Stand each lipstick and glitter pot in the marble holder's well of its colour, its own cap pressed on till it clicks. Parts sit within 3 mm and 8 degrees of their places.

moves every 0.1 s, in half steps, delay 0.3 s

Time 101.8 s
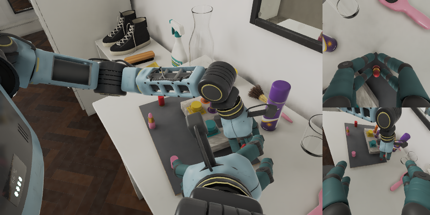C543 R515576301518566573595468506112t519434631i519566631m481566631r481434631e483598216 L545623342542590486469500405003t519509631i519490631m481485631r481516631e455590382

L497496500m500508498
L497480500t500493497i500510496m500511496r500489497
L496462505t500497498i500505498m500506498r500494498
L490442523500504500500
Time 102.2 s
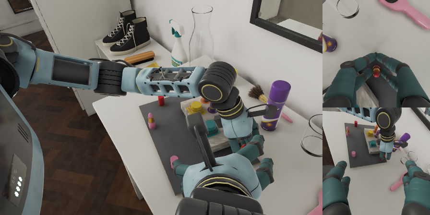C543 R515576301518566573595468506112t519434631i519566631m481566631r481434631e483598216 L545624341542590486469500405000t519506631i519493631m481486631r481516631e455590382

L483438545500508500500t500497499
L473452575500514500500
L467470600500518500500t500497499i500504498e464488568
L461488614500522500500
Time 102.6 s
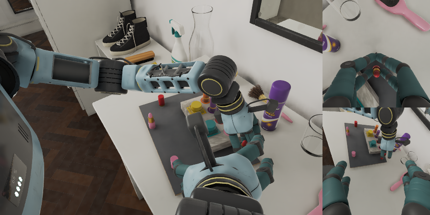C543 R515576301518566573595468506112t519434631i519566631m481566631r481434631e483598216 L544619342542590486469500405000t519506631i519493631m481487631r481515631e455589383

L461496614500522500500
L466506597500518500500
L474512573500514500500t500498499i500504498
L485512544
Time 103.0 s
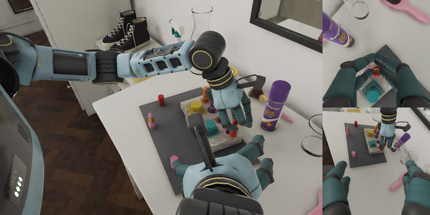C543 R515576301518566573595468506112t519434631i519566631m481566631r481434631e483598216 L540613356541590483461500408000t519506631i519493631m481487631r481515631e450587393

L491506521
hold
hold
hold
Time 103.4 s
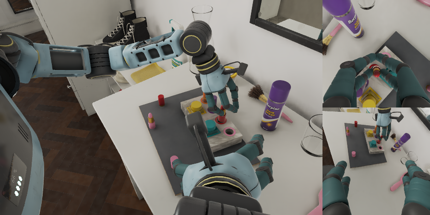C543 R514576301518566573595468506112t519434631i519566631m481566631r481434631e483598216 L535614370539589479452500412000t519506631i519493631m481487631r481515631e443587401

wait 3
L500498497t500498499
Li500503498
hold
hold
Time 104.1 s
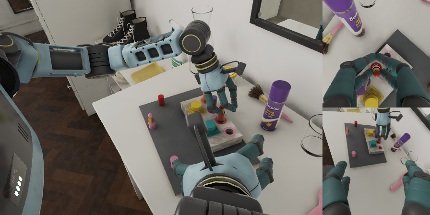C543 R515576301518566573595468506112t519434631i519566631m481566631r481434631e483598216 L535614371539590479452500412000t519506631i519493630m481487631r481515631e442587401

L497500500
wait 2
L499502502
L499506502502500501500
L499510502
L500512500
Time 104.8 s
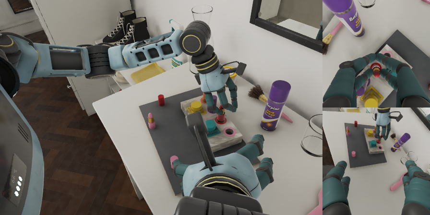C543 R514576301518566573595468506112t519434631i519566631m481566631r481434631e483598216 L535614371539590479452500412000t519506631i519493630m481487631r481515631e443587401

L500512500500500500500
L497512500
L497512500
L497512500
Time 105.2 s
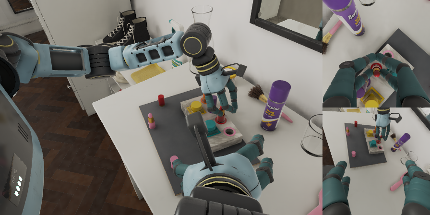C543 R515576301518566573595468506112t519434631i519566631m481566631r481434631e483598216 L535616371539590479452500412000t519506631i519493630m481487631r481515631e443588401

L498512499
L498512499
hold
hold
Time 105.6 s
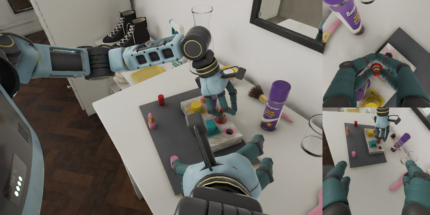C543 R514576301518566573595468506112t519434631i519566631m481566631r481434631e483598216 L535618371539590479452500412000t519506631i519493630m481487631r481515631e442588400

L497500500
hold
hold
Lt500500499i500502499m500504498r500496498
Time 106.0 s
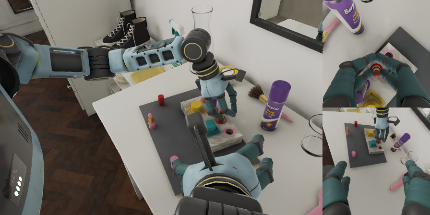C543 R514576301518566573595468506112t519434631i519566631m481566631r481434631e483598216 L535620371539590479452500412000t519506631i519493630m481487631r481515631e442589400

L497494500t500505500i500497500m500502499r500497499
L498478499t500515501i500486501m500493500r500505500
L498458499t500517501i500484501m500491500r500507501
L497438500m500491500r500508500
L493430502500498500500t500505500m500495500r500504500
L482444511500494500500i500498500
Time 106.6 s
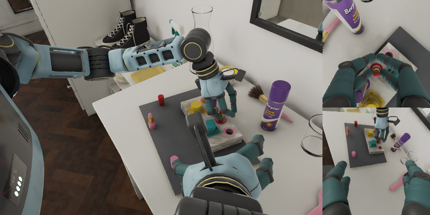C543 R515576301518566573595468506112t519434631i519566631m481566631r481434631e483598216 L535619371538590479452500412006t519511631i519489630m481485631r481516631e442589400

L466466522500490500500
L445484536500484500500t500499500i500501500
L427494550500480503500m500501500e436502544
L411498561500474503500e416500551
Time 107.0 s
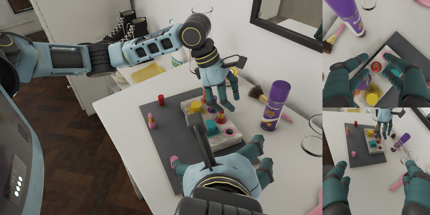C543 R515576301518566573595468506112t519434631i519566631m481566631r481434631e483598216 L535609371539590480453500412030t519523631i519477631m481477631r481522631e443586401

L401500568500470503500
L393500572500468503500
L390500575500466503500
L390502575500466503500
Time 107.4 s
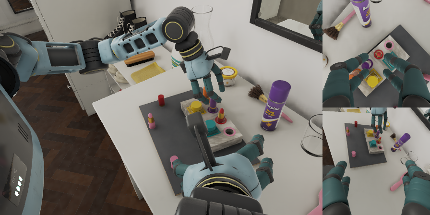C543 R514576301518566573595468506112t519434631i519566631m481566631r481434631e483598216 L524607379541590484463500407029t519522631i519477631m481477631r481522631e434586408

L396510571500468503500
L404532563502472504500
L416554554501476506500
L436566542502482504500
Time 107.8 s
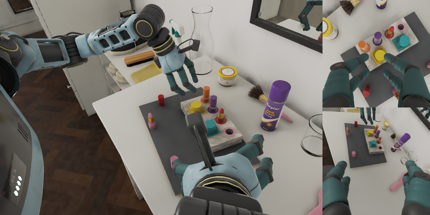C543 R514576301518566573595468506112t519434631i519566631m481566631r481434631e483598216 L507607391542590492481500402029t519522631i519478631m481478631r481522631e415584416

L455562529500486503500
L474544515
hold
hold
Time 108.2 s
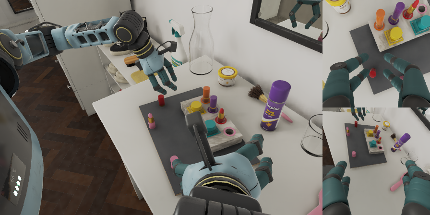C543 R514576301518566573595468506112t519434631i519566631m481566631r481434631e483598216 L493614401542591498496500400029t519522631i519478631m481478631r481522631e397575421

hold
hold
L497510500e502498501
L497522500
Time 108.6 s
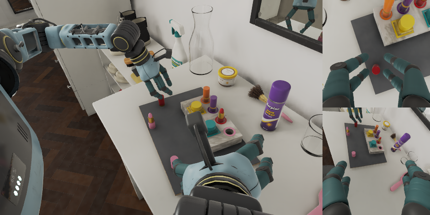C543 R514576301518567573595468506112t519434631i519566631m481566631r481434631e483598216 L490620403541591500499500400029t519522631i519478631m481478631r481522631e393572421

L497530500
L498530499t500494500i500505500m500505500r500495500
L498522499
L498514499t500494500i500505500m500505500
L498508499t500494500i500505500m500505500r500495500
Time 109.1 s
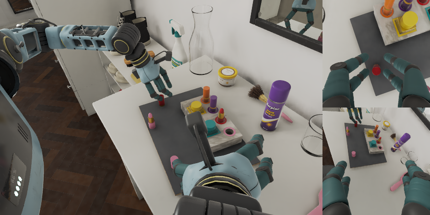C543 R514576301518567573595468506112t519434631i519566631m481566631r481434631e483598217 L490623403541591500499500400029t519522631i519478631m481478631r481522631e393572421

Lt500494500i500505500m500505500r500495500
Lt500494500i500505500m500501500r500501500
Lt500494500i500505500m500500499r500501500
Lt500494499i500505500m500500499
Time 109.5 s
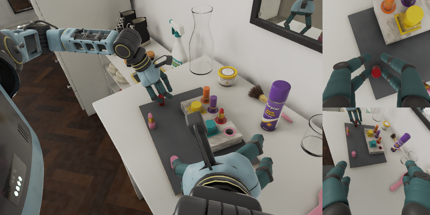C543 R514576301518567573595468506112t519434631i519566631m481566631r481434631e483598217 L490626403541591500499500400016t519515631i519483631m481483631r481518631e393574421

Lt500495500i500505500
Li500505500
Lt500498500i500505500
Li500502499m500502500r500497499
